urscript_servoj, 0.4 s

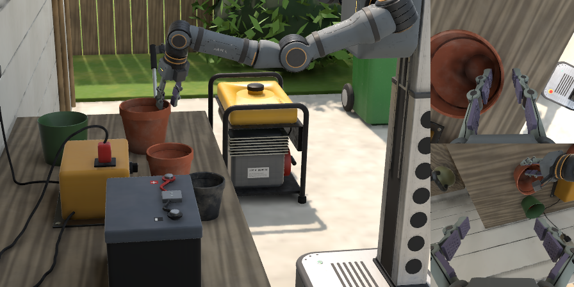R joints 92 -9 41 7 -116 24, 682 -94 434, 26 15 -95, 17 97 20, 106. L joints 61 -7 44 15 -93 124, 701 75 137, 15 -33 -93, -90 -44 1, 36. Torso joints 694. Camera 818 2114 757, -12 -93 -35, -99 13 0
servoj([1.6061, -0.1597, 0.7137, 0.1198, -2.0214, 0.4272]) # right
rq_move(0) # right
servoj([1.0655, -0.1225, 0.7602, 0.2546, -1.6281, 2.1674]) # left
rq_move(168) # left
set_torso([0.694])

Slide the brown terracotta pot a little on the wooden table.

servoj([1.6064, -0.1593, 0.7128, 0.1205, -2.0210, 0.4273]) # right
servoj([1.0611, -0.1233, 0.7583, 0.2531, -1.6198, 2.1661]) # left
